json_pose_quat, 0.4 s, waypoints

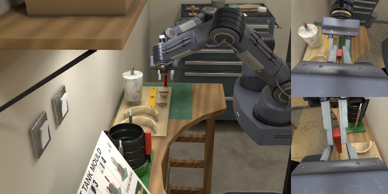R 475 -63 1021, 5 82 -57, 100 -6 0, 40. L 474 -65 1069, -6 -81 -58, -100 7 1, 14. Base. Camera 464 1363 1662, 6 -89 -45, -100 -5 -3
{"right": {"position": [0.475, -0.063, 1.021], "rotation": [0.317, -0.647, -0.606, -0.337], "gripper": 0.040}, "left": {"position": [0.474, -0.065, 1.069], "rotation": [0.338, 0.607, -0.648, 0.311], "gripper": 0.014}, "base": [0.000, 0.000, 0.000]}

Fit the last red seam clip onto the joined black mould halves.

{"right": {"position": [0.475, -0.107, 1.046], "rotation": [0.297, -0.678, -0.573, -0.353]}, "left": {"position": [0.475, -0.058, 1.071], "rotation": [0.335, 0.614, -0.642, 0.314], "gripper": 0.000}, "base": [0.000, 0.000, 0.001]}
